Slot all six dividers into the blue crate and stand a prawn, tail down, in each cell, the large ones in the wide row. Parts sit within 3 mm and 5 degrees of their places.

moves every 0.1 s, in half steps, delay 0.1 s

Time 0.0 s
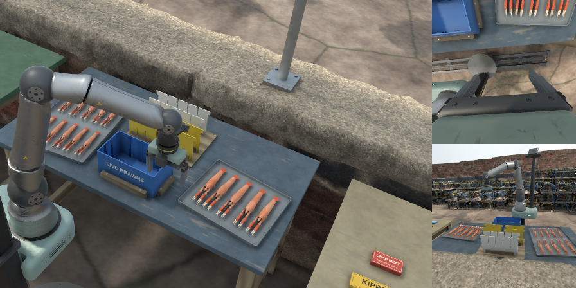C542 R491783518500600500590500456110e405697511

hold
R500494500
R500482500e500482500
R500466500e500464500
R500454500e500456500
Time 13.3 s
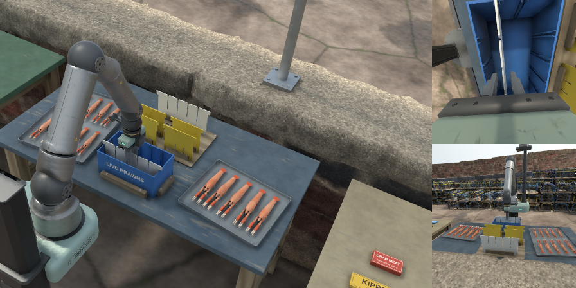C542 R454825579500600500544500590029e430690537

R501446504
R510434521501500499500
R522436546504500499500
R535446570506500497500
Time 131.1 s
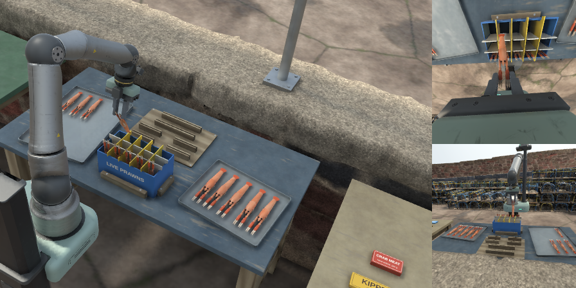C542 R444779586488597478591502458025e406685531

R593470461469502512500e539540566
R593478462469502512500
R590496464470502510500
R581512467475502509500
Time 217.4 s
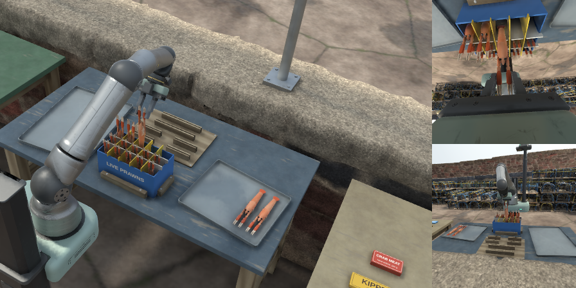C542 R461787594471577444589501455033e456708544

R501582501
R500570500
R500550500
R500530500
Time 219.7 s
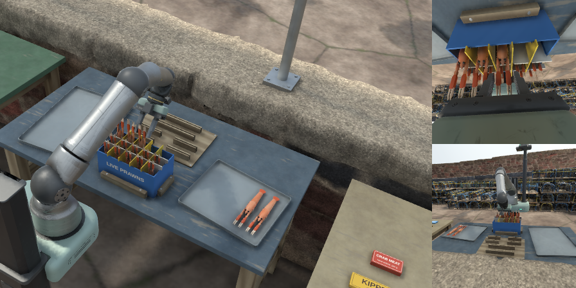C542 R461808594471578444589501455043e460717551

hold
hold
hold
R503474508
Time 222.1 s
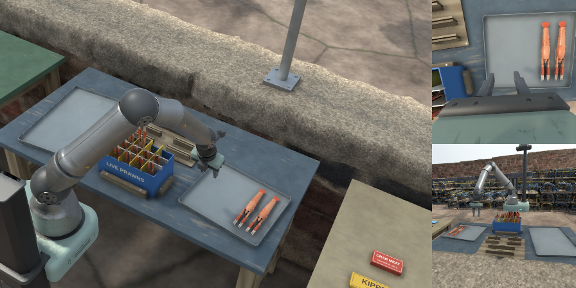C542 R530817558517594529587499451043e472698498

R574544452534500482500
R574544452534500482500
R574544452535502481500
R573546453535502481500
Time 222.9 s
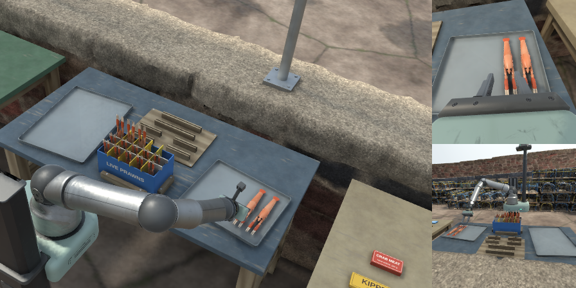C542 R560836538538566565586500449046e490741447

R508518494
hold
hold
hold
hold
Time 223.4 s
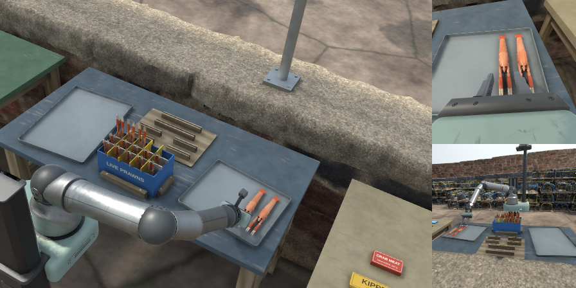C542 R562840537539564566586500449046e490749443

hold
R500518500
R500534500
R501540501
R500538500
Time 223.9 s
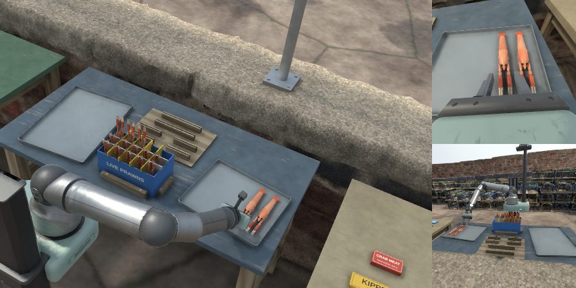C542 R562844537539565566586500449046e491752443

R500528500
R500516500
hold
hold
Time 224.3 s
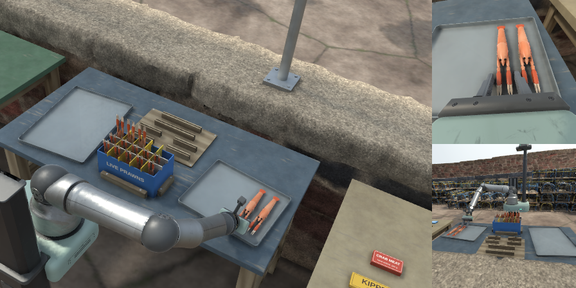C542 R562850537539564566586500449046e492757444

R500500500500500500494
hold
R500500500500500500494
hold
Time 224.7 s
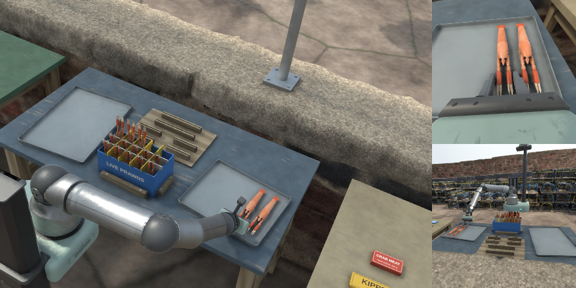C542 R562850537539565566586500449040e492757444

R500500500500500500494
hold
R500500500500500500494
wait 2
R499476501
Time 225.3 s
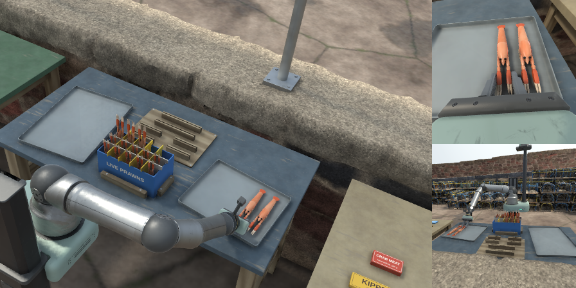C542 R562850537539564566586500449033e492757444

R493448504
R479426513499500501500
R466414523496500501500
R455416529487498507500
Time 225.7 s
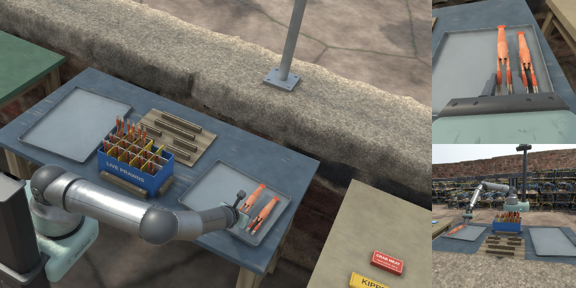C542 R560840538538565565586500449033e491747445

R450424529476498513500
R444430532469498518500
R441432535468498519500
R440434534468498519500
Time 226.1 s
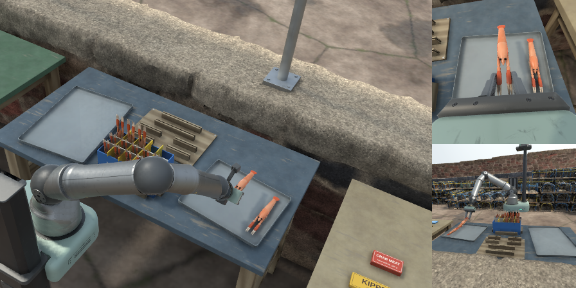C542 R549823545532578554587500450033e484717463

R440436534469500518500e440418597
R437438534468500516500e442436586
R436438535466498518500e445448577
R434440537468498519500
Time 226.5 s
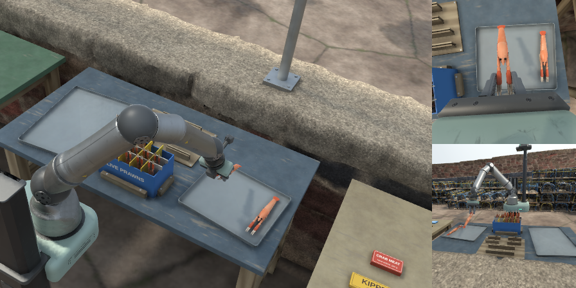C542 R535809552520592534587499451033e471698485

R433442538468498519500
R433442538468498519500
R431442537468498519500
R430444538468498519500
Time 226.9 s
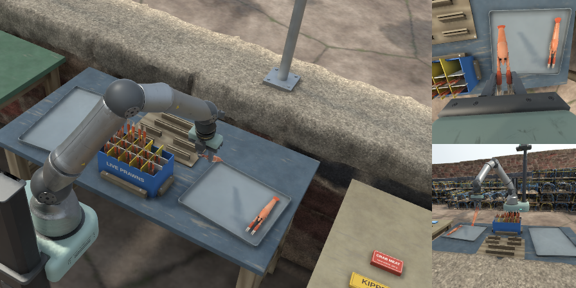C542 R521795560507599511588499452033e462691499

R430444538468498516500
R430446541468498516500
R427448541468498519500
R427450541468498519500
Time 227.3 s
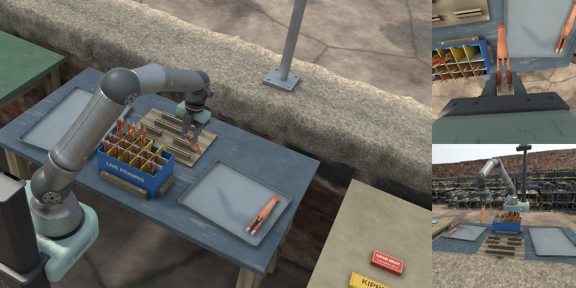C542 R505783568494599486589499454033e458691509

R427452541468498519500e509526554
R424454544468498519500e511530558
R424458544469500518500e507532562
R423466545471500516500
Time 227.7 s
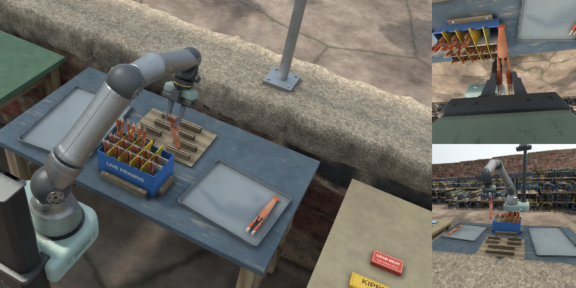C542 R489772577481591462589500455033e460696522

R427478541475498515500
R448498531485498510500
R471514519493500504500
R487516507
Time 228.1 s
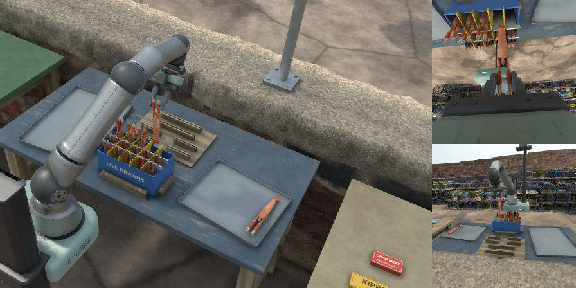C542 R474767586473580447590501456033e459702534

R497512503
R500506500
hold
hold
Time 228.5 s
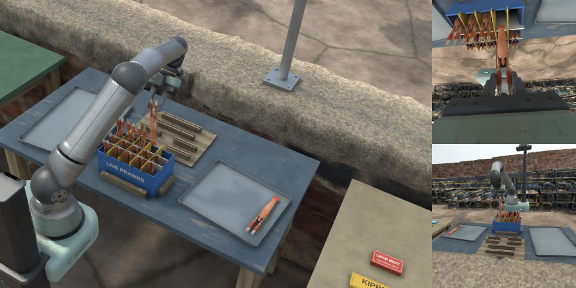C542 R472770587472579446589501455033e459703536

hold
hold
R500522500
R500548503499500501500
R501568504496500501500
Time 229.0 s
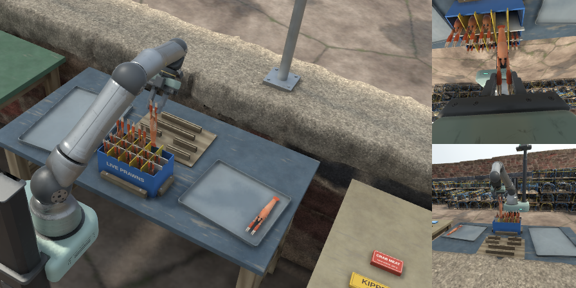C542 R472773587472579446589501455033e460704536

R501582504494500503500
R501592504
R504592504e526540519
R501584501e523536514
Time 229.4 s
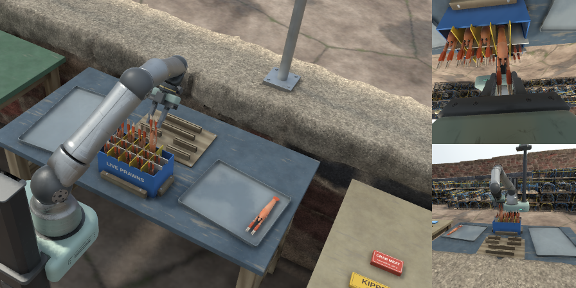C542 R472792588471577443589501455033e464711541

R500572500e517530514
R500550500e510522510
R500530500
R500516500
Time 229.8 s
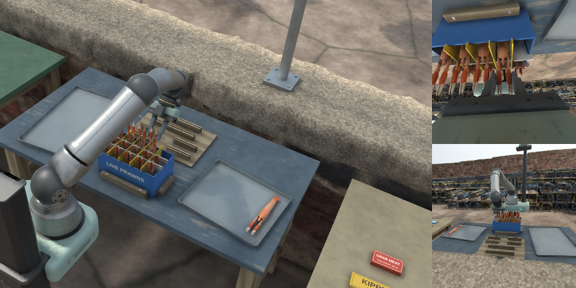C542 R473806588471577444589501455033e468718544

R500508500
hold
hold
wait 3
R500502500500500500510
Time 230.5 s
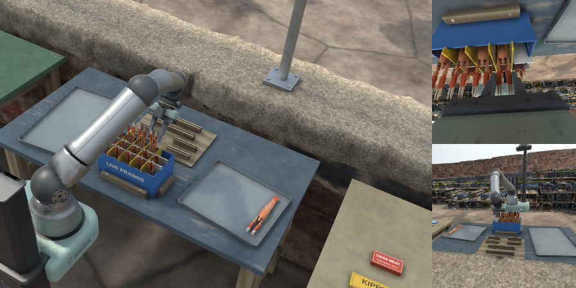C542 R473807588471577444589501455033e468719545

hold
hold
hold
hold
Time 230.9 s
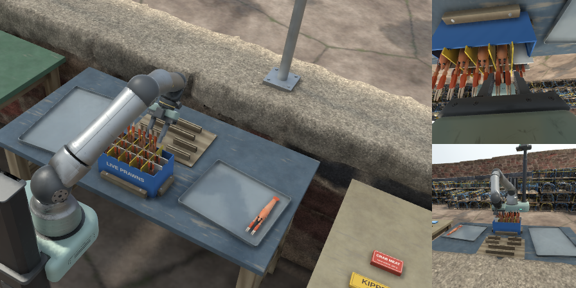C542 R473808588471577444589501455043e468719545

hold
R504474507
R509448517
R510434521
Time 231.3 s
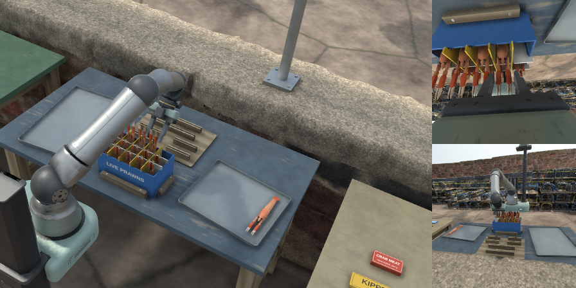C542 R473805589471577444589501455043e468719545

R514432517501500499500
R537448496507500496500
R560472472514502491500
R577498455522502488500e516460435
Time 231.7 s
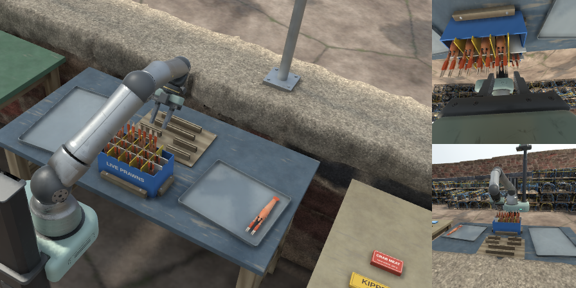C542 R477792592472579446589501455043e466715543

R582516449529502484500e516456423
R584526447532502481500e511458422
R582530449532502481500
R582534449532502481500
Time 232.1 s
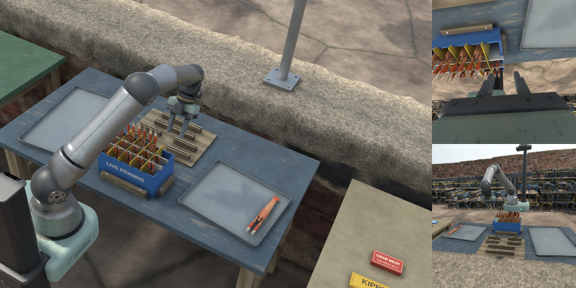C542 R495794581481591464589500454043e469706528

R581536448534502480500
R581538448534502480500
R580538449532502481500
R581540450532502481500
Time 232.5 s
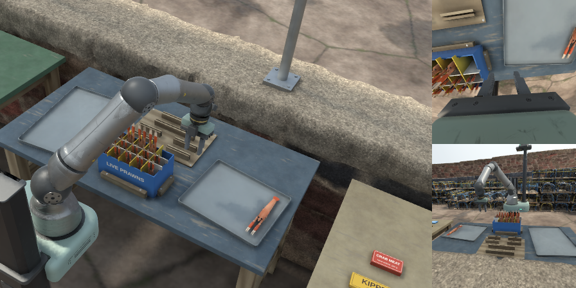C542 R513802569495599488588499452043e470700513

R580540449534502480500e520502430
R578540450535502481500
R578540450534504482500
R577540452532504481500
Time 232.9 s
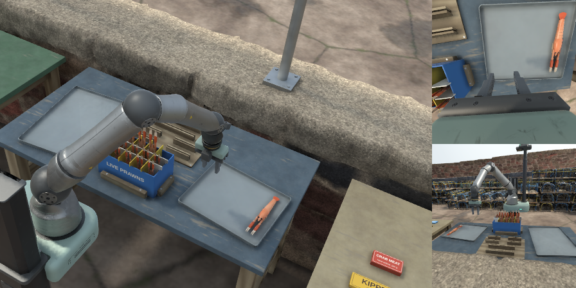C542 R531811558509599513587499451043e474701498

R575542450534502480503
R577542449534502480500
R575544451532502481500
R574544452532502481500
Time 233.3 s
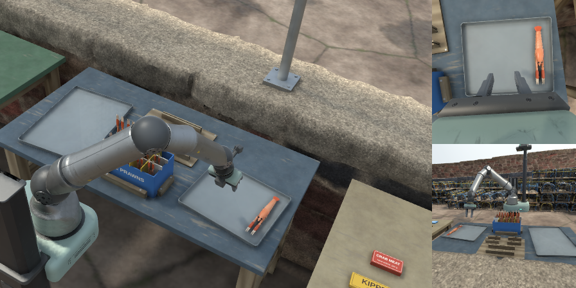C542 R548820547523590536586499449046e482709480

R574546452535502481500
R573548451535502481500
R570548451531502482500
R557544461522502485500
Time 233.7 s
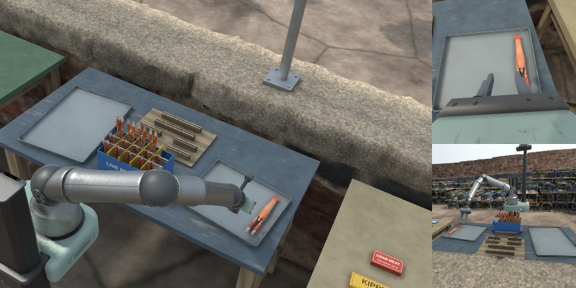C542 R564831536535574557585500447046e490733454

R542540471514502491500
R522530485
R508518494
hold
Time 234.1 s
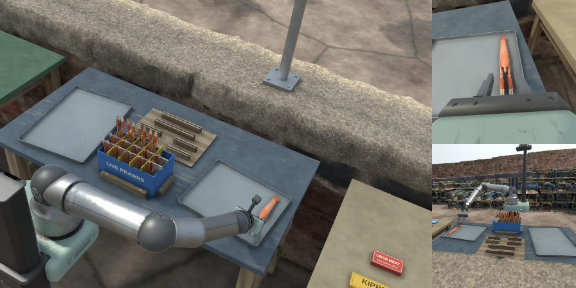C542 R574839529541565564584500446046e490755441

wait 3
R500500500
hold
hold
R500518500
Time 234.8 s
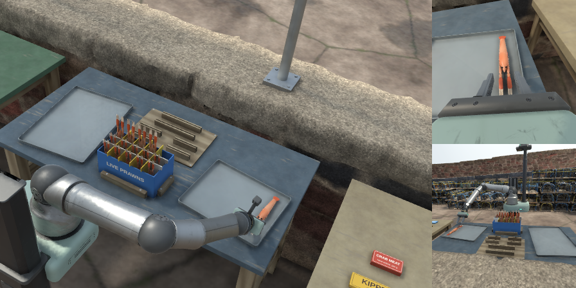C542 R574840529541565564584500446046e491755441

R500534500
R500540500
R501538499
R499530499
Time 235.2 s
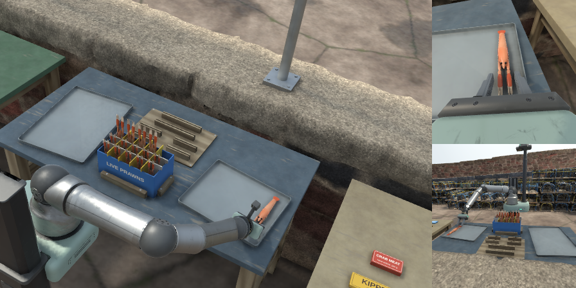C542 R574847529541565564584500446046e491760442

R500516500
hold
hold
R499500499500500500494
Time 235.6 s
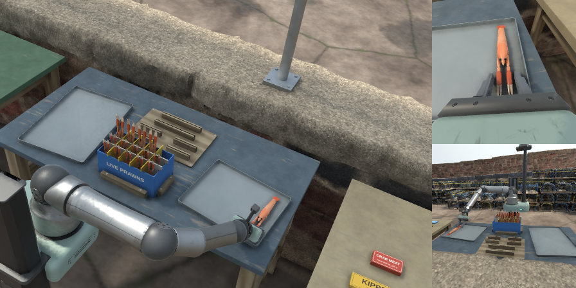C542 R574850529541565564584500446046e492764442

hold
R500500500500500500494
R500500500500500500494
R500500500500500500494
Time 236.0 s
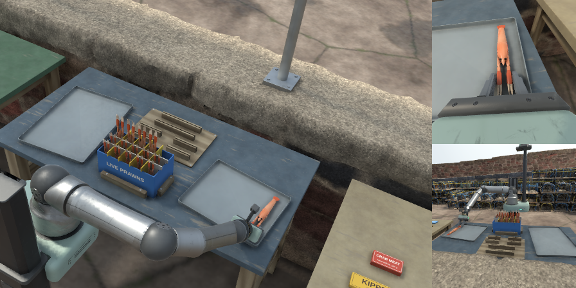C542 R574850529541565564584500446034e492764442

hold
R500500500500500500494
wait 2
R499476501
R493448504500500500504
R480426515
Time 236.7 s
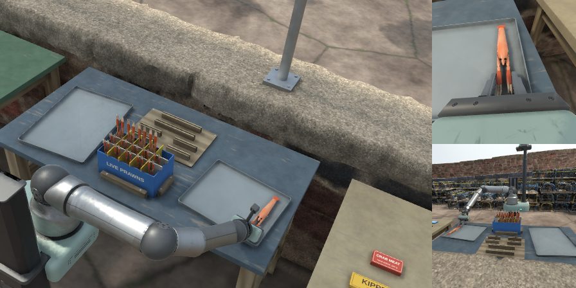C542 R574848529541565564584500446033e492762442

R465416525497500503500
R454418531486498509500
R445428534475498515500
R441434535469498518500
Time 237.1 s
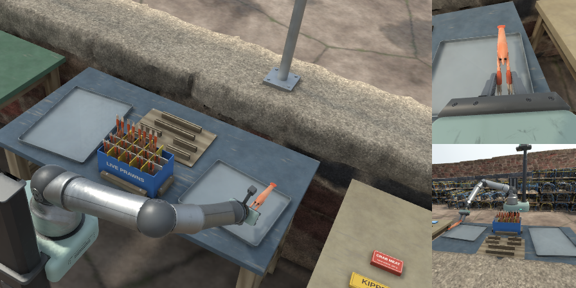C542 R567831534539569561584500446033e489739447

R441436535468496519500
R438440535468496519500e464402595
R437442537468498519500
R437442537468498519500
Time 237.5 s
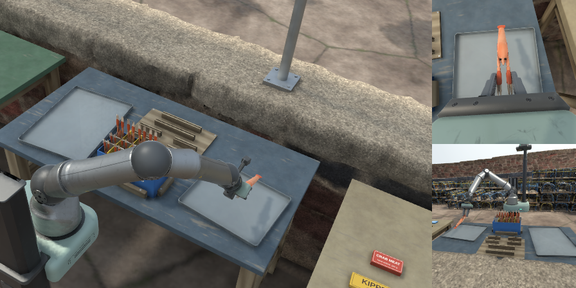C542 R554817541527586544586499448033e482712469

R436444538468498519500
R433446538468498519500
R431446539468498519500
R431448539468496519500
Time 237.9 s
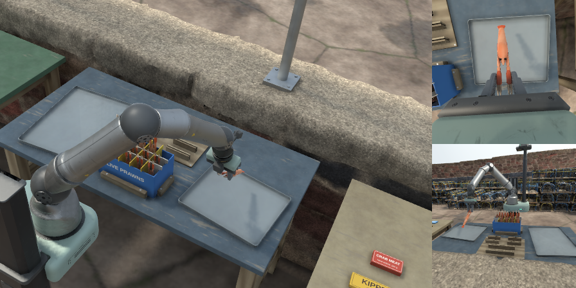C542 R539804549514597521586499449033e473699487

R431448539469496518500
R431448539469498518500e487496551
R430448541468498519500e494504550
R430450541468498519500
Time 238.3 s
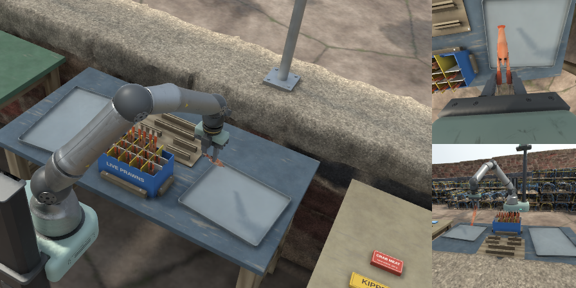C542 R524793558501600498587498451033e468695499

R429450542468496519500
R427452541469496520500
R427454541469498520500
R426454542468498519500
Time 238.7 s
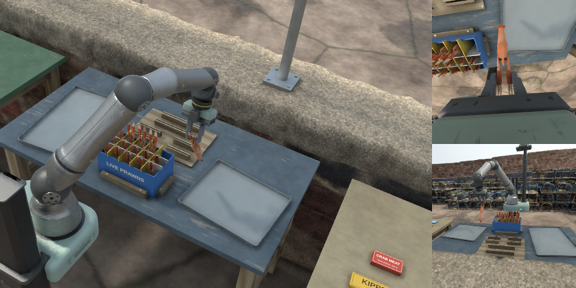C542 R508781567487596474589499454033e467697512

R427454544469498518500
R427460544471498516500
R433468541475498515500e500530555
R450482532485500510500
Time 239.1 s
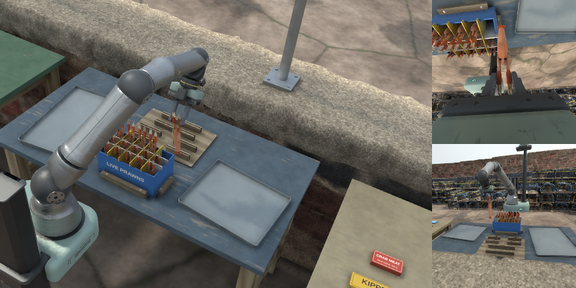C542 R492771576475584452589501455033e466702526

R466494520493500504500
R482502510
R493506504
hold
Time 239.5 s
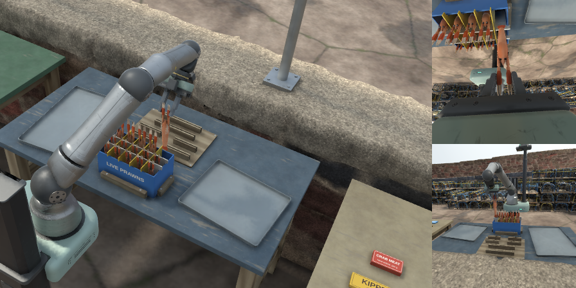C542 R483769582472579446590501456033e465705532

R500502500
hold
hold
hold
R501522501
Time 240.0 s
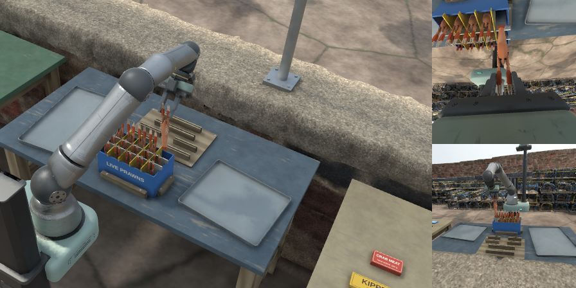C542 R483770582472579446590501455033e465705532

R501548504
R501568504497500503500
R501582504494500503500
R501592504
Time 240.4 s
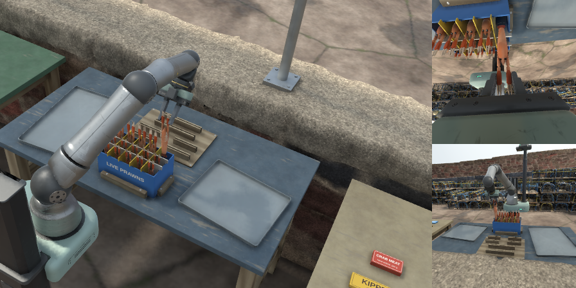C542 R484781582471578445590501455033e467709534

R501592504e527540515
R501582501
R503572500
R500550500
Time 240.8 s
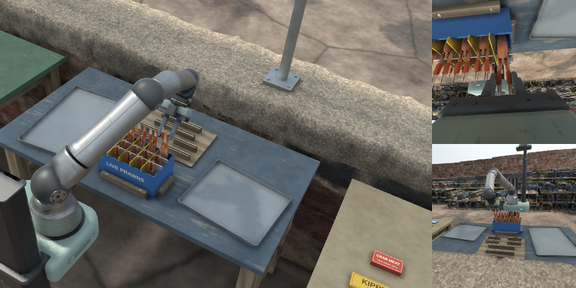C542 R484801583471577443590501455033e472718538

R500530500
R500516500
R500508500
R500504500
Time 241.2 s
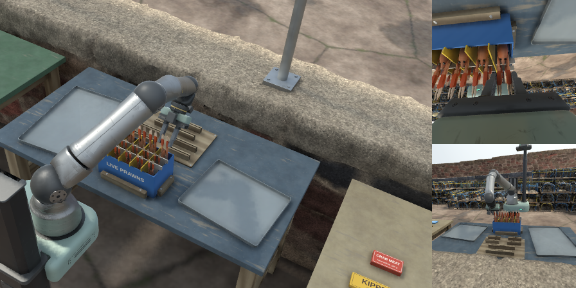C542 R484807583471577444590501455033e474721540

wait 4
R500500500
hold
hold
hold
R500500500500500500510
hold
